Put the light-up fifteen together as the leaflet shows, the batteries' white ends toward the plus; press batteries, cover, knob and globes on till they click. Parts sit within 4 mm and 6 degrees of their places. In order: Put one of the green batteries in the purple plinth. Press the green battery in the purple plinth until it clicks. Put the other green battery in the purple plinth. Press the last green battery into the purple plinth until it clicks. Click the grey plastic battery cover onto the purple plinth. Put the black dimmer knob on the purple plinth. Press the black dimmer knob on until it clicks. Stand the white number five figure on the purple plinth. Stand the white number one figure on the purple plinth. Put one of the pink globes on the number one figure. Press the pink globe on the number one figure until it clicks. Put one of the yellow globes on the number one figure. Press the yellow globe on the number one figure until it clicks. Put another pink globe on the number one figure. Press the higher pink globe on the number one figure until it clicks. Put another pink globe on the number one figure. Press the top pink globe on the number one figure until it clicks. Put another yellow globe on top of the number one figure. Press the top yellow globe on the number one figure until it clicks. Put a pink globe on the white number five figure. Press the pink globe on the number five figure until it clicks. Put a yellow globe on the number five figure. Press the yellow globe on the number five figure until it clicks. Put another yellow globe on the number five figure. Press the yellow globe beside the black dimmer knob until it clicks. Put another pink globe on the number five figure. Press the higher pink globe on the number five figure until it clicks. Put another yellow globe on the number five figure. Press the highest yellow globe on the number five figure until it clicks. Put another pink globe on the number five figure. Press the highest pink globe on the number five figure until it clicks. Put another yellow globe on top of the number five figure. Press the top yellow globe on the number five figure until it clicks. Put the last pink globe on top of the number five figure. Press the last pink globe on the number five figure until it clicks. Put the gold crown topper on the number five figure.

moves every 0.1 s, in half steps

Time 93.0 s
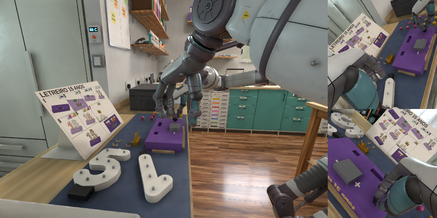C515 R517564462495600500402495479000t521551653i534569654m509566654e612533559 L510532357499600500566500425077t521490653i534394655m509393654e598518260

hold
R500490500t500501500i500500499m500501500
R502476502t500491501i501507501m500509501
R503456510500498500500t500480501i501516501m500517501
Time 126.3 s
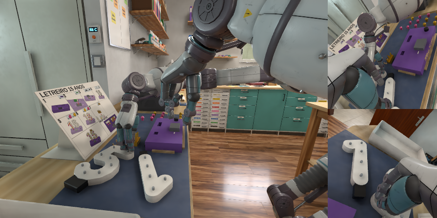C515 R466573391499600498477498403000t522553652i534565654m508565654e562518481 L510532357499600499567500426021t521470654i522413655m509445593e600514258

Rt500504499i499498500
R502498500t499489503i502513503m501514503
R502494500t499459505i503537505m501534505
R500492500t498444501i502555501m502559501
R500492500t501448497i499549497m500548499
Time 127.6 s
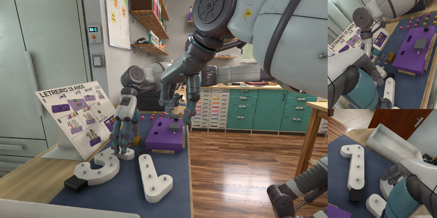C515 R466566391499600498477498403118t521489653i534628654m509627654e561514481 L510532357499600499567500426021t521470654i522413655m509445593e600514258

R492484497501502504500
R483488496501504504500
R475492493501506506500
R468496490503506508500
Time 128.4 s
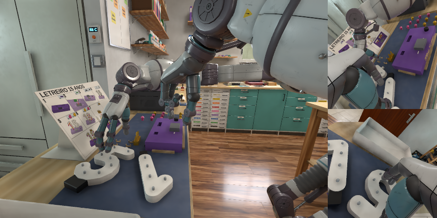C515 R456563388492600500470498405118t521489653i534628654m509627654e560511471 L510532357499600499567500426021t521470654i522413655m509445593e600514258

R481510495501504506500
R487516496501502504500
R492518497e501500492
R492518497500502502500
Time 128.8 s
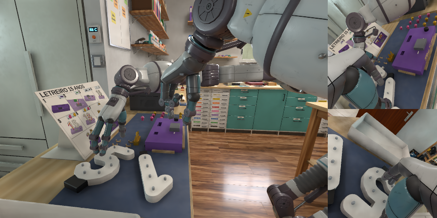C515 R452566387488599501468497405118t521489653i534628654m509627654e560512468 L510532357499600499567500426021t521470654i522413655m509445593e600514258

R492518497
R493518497500502502500
hold
R498502500
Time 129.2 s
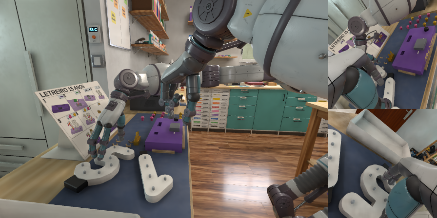C515 R450569386487599502466497406118t521489653i534628654m509627654e560513466 L510532357499600499567500426021t521470654i522413655m509445593e600514258

hold
hold
R500514500
R500528500500502500500
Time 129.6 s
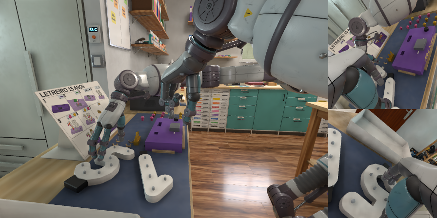C515 R450571387487599502466497406118t521489653i534628654m509627654e560514466 L510532357499600499567500426021t521470654i522413655m509445593e600514258

R500534500
R500530500
R500526500
R500522500
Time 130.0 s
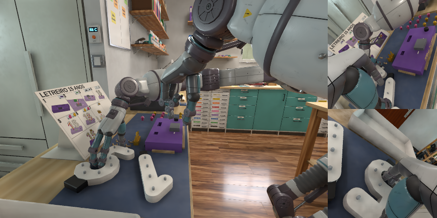C515 R450577387487599502466497406118t521489653i534628654m509627654e560518466 L510532357499600499567500426021t521470654i522413655m509445593e600514258

R500514500
hold
hold
Rt500504500i500498500m500498500
Rt500507500i500495500m500494500
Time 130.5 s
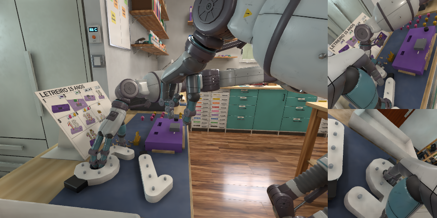C515 R450578387487599502466497406117t521490653i534627654m509627654e560519466 L510532357499600499567500426021t521470654i522413655m509445593e600514258

Rt500507500i500495500
Rt500501500i500501500m500494500
Rt500500501m500494500
Rm500494500
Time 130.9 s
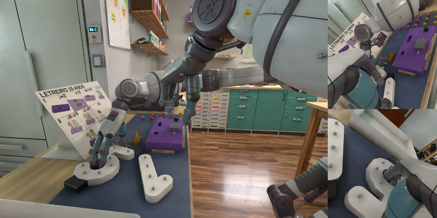C515 R450578387487599502465497406110t521493653i534627654m509620654e560519466 L510532357499600499567500426021t521470654i522413655m509445593e600514258

Rt500504501i500498501m500500501
Rt500512501i500495501m500498500
Rt500519502i500492502m500494500
Rt500523502i499489502m500490500
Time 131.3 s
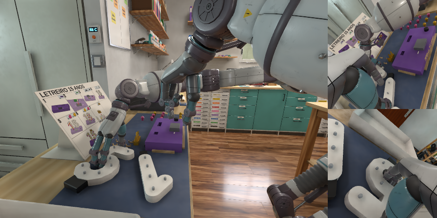C515 R450578387487599502465497406107t522495653i533625655m509620654e560519466 L510532357499600499567500426021t521470654i522413655m509445593e600514258

hold
R500490500i500491502m499489500
R500480500
R500472500
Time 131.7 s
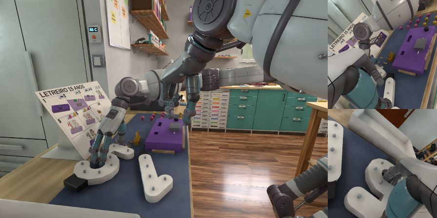C515 R450576387487599502466497406104t521496653i532622655m509619654e560518466 L510532357499600499567500426021t521470654i522413655m509445593e600514258

R502474500
R500480500
R500490500498500500500
hold
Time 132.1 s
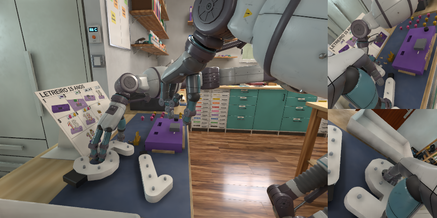C515 R450573387487599502466497406104t521496653i533622655m509619654e560516466 L510532357499600499567500426021t521470654i522413655m509445593e600514258

hold
R500484500
R502464502502498502500e499472508
R509434507507494503500
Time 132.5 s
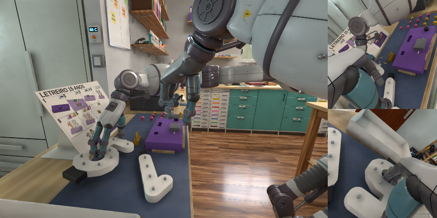C515 R450568387486599503467498406104t521496653i533622655m509619654e560514467 L510532357499600499567500426021t521470654i522413655m509445593e600514258

R516412514511490505500
R519398522515486508500
R522396525518484510500e502430528
R523396523518484510500e503424524
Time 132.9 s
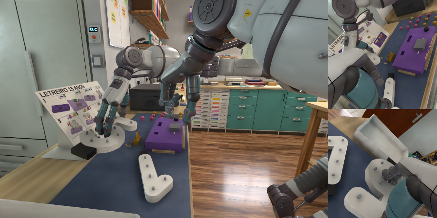C515 R454550391480597512475506403104t521496653i533622655m509619654e560501473 L510532357499600499567500426021t521470654i522413655m509445593e600514258

R524396525518484510500
R524396527520482509500
R529402530524478511500
R538420541533472516500i502493501e517432536
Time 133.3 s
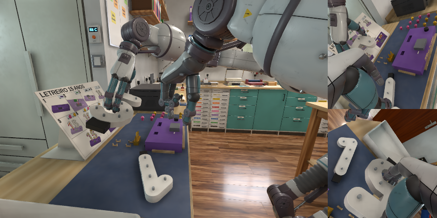C515 R459526398467591525490522403104t521497653i533622655m509620654e562486478 L510532357499600500567500426021t521470654i522413655m509445593e600514258

R548444552542464522500e522434555
R555472561546460524500e524448567
R555492563548458524500e526460571
R553506563548458524500e528462569
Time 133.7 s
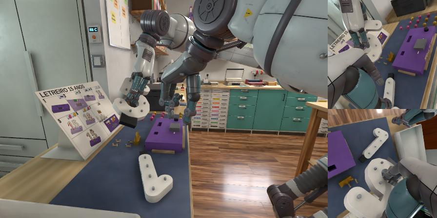C515 R470519411441571539510554417104t521497653i534622655m510620654e567475492 L510532357499600500567500426021t521470654i522413655m509445593e600514258

R553508563548458524500
R555510563548460524500
R553508563548460524500
R554510565548458524500e540468567
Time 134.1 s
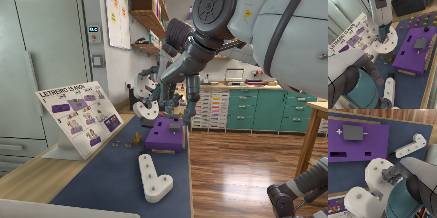C515 R480520424418543538518582446104t521497653i534622655m510620654e574468507 L510532357499600500567500426021t521470654i522413655m509445593e600514258

R552508567548458524500e544468569
R554508571548458524500e549474572
R555510577546460524500e556480579
R558514583546462522500
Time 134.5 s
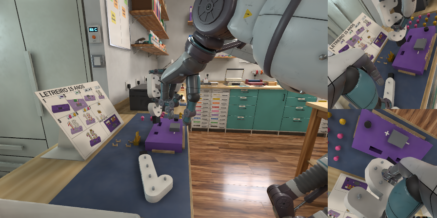C515 R490521439403514520511598483104t521497653i534622655m510620654e585462524 L510532357499600500567500426021t521470654i522413655m509445593e600514258

R558518581541464520500t502520501m498487500
R540526553526476512500
R517530522511492505500
R502520500
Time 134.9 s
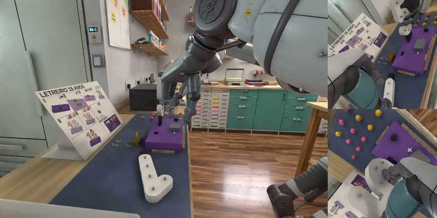C515 R498525449400504507504600501104t522497653i534623655m509620654e594464537 L510532358499600499567500426021t521470654i522413655m509445593e600514258

R497508494
hold
hold
R502498502500500500500
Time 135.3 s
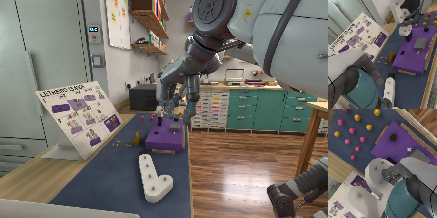C515 R497526448400504508504600501104t522497653i534623655m509620654e593464536 L510532357499600499567500426021t521470654i522413655m509445593e600514258

hold
R498502498t500519502
R496506499500498502500
R496510499
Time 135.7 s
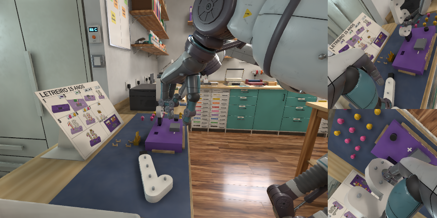C515 R497527448400503507503600501104t522497653i534622655m509620654e593465536 L510532357499600499567500426021t521470654i522413655m509445593e600514258

R498510500
R500506500
R502504502
hold
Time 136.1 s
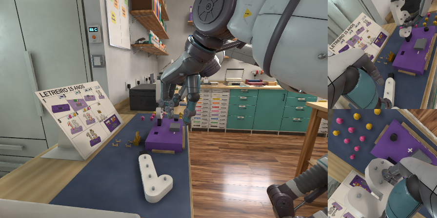C515 R497528448400503507503600501104t522497653i534622655m509620654e592466536 L510532357499600499567500426021t521470654i522413655m509445593e600514258

R501500504
Rt499519501
hold
R500502500502500500500
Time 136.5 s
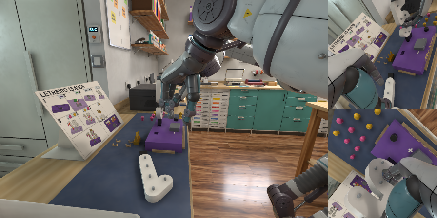C515 R497528449400503507503600501104t522497653i533622655m509620654e593466537 L510532357499600499567500426021t521470654i522413655m509445593e600514258

R500504498504500499500
R499508494506500499500
R499510490508500499500
R498510486510500499500e484486472
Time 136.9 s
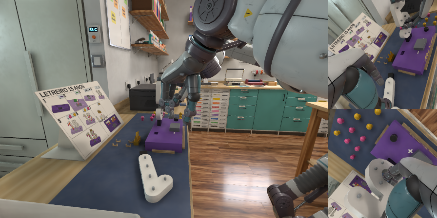C515 R496530447400503507503600505104t522496653i533622655m508619654e591466534 L510532357499600499567500426021t521470654i522413655m509445593e600514258

R498510486510500499500t498521501i502495501m500489500
R500510488508500499500
R501516496506500499500
R500518500
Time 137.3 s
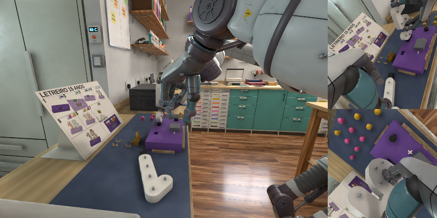C515 R496533445400503507504600509104t522497653i533623655m509620654e588465530 L510532357499600499567500426021t521470654i522413655m509445593e600514258

R500522500
R500516500
hold
R502500502
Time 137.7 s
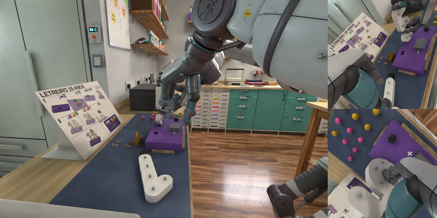C515 R496536445400503507504600509104t522497653i533623655m509620654e587467530 L510532357499600499567500426021t521470654i522413655m509445593e600514258

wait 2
R500500500t499510501i501497501m500494500
Rt500501500i500500501m500500501
Rt500499500i500501500m500501500
hold
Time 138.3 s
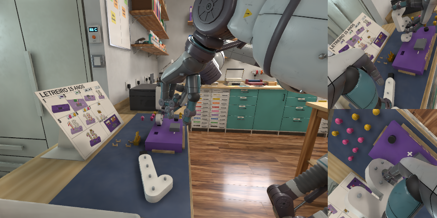C515 R496536445400503507504600509107t522496653i533625655m509621655e587467530 L510532357499600499567500426021t521470654i522413655m509445593e600514258

Rt500499500i501500500m500501500
Ri500501500m500501500
Rt500496500i500504499m500505500
Rt500493500i500504499m500506500
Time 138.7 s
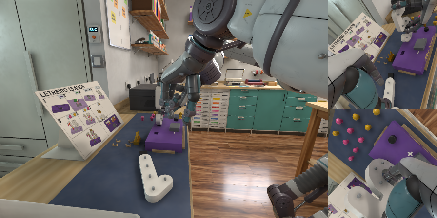C515 R496536445400503507504599510113t522492653i533627654m509624655e587467530 L510532357499600499567500426021t521470654i522413655m509445593e600514258

Ri501505499
Rt500497500i501502500m500502500
hold
Ri500499500
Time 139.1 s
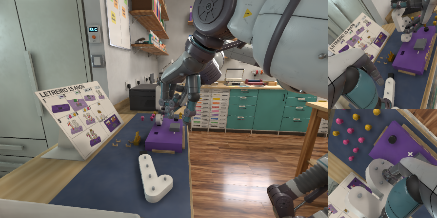C515 R496536445400503507504599510119t522487652i534630654m509628655e587467530 L510532357499600499567500426021t521470654i522413655m509445593e600514258

R512500500i500499501
R536500499i500498501
R554498496
R558498496
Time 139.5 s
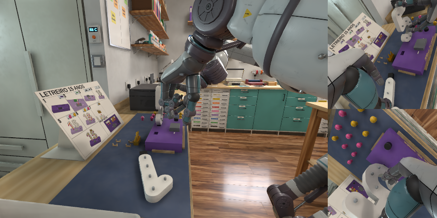C515 R504535444400503506504599510119t522488652i534628654m509628655e588466531 L510532357499600499567500426021t521470654i522413655m509445593e600514258

R544498498e507492503
R520500499e504490499
R504500499e499498496
Re500500502
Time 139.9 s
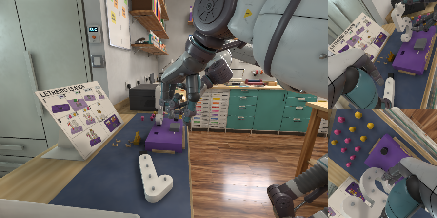C515 R509535444400503507504599510119t522488652i534628654m509628655e589465532 L510532357499600499567500426021t521470654i522413655m509445593e600514258

hold
Lt500501500i500498500m499500501
Lt500510501i500488502m499500513
Lt500525502i505472502m498482542
Lt500533500i509464499m499455556
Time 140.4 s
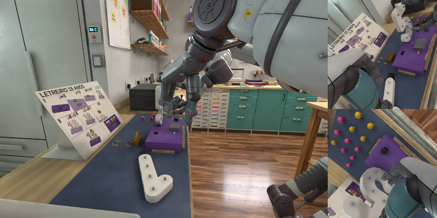C515 R509535444400503507504599510119t522488652i534628654m509628655e589465532 L510532357499600499567500426037t521480655i523401657m508445609e600514258

Lt500533497i507473497m500431546
Lt500522496i507483497m502446521
Lm502465504
Lm501485500
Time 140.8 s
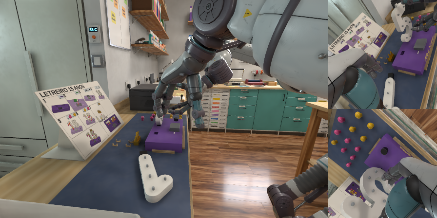C515 R509535444400503507504599510119t522488652i534628654m509628655e589465532 L510532357499600499567500426118t521513652i533371654m508378655e600514258

hold
R503500506494508499500t500506501i500497500m500497500 L494508501502492500500t500497501i500506501m500507500
R506498517481518497500t500509501i500493500m500494500 L484520504504480499500t500493502i500510501m500511500
R510496531467532495500t500512501i500491500m500490500 L471538508506462499500t500490501i500512500m500511499
